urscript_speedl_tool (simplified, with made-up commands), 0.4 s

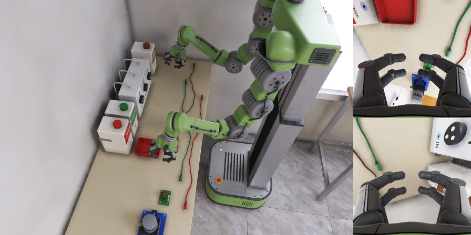R -33 1099 1256, -32 94 11, -93 -33 15, 24, tips 18 -20 131, 18 20 130, -18 20 130, -18 -20 130. L -83 1102 624, -31 94 -9, 94 29 -18, 24, tips 18 20 131, 18 -20 130, -18 -20 130, -18 20 131. Base. Camera 1242, 0 79 61, 100 1 0

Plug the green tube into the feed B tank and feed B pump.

right: speedl(in_tool([0.007, -0.037, 0.102, 0.00, 0.00, 0.00]), a=5)
right: rq_move(207)
right: set_thumb([0.000, 0.000, 0.000])
right: set_index([0.000, 0.000, 0.000])
right: set_middle([0.000, 0.000, 0.000])
right: set_ring([0.000, 0.000, 0.000])
left: speedl(in_tool([0.016, 0.032, 0.102, 0.00, 0.00, 0.00]), a=5)
left: rq_move(206)
left: set_thumb([0.000, 0.000, 0.000])
left: set_index([0.000, 0.000, 0.000])
left: set_middle([0.000, 0.000, 0.000])
left: set_ring([0.000, 0.000, 0.000])
set_base([0.000, 0.000, 0.000])
